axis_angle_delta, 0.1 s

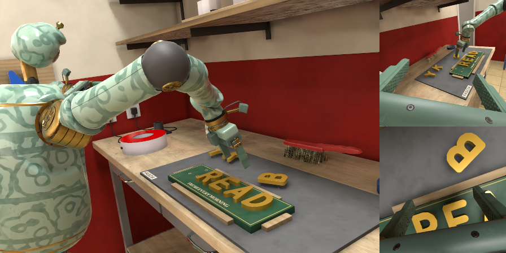R 479 -402 95, 33 -12 -93, -34 -94 0, 99. L 358 187 309, 39 -92 -7, -86 -34 -37, 110. Base. Camera -197 -998 420, 63 74 -23, 73 -67 -12

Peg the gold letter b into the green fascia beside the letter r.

right position: 1.4 -2.5 0.0; rotation: -0.01 0.02 1.00 20.2
left position: 0.0 0.0 0.0; rotation: 0.85 -0.16 0.50 0.1
base: 0.0 0.0 0.0
